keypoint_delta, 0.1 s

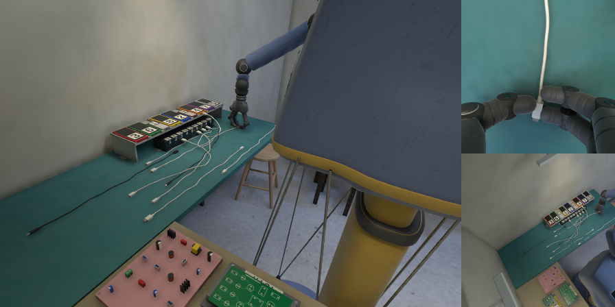R 82 626 1436, -1 100 2, -67 -2 74, 4, tips 0 -14 157, 15 12 160, -15 14 160. Base. Camera 629, 3 49 87, 100 -5 0

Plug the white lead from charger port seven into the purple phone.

R495489495499500503502501494t500508496i500493496m500493496
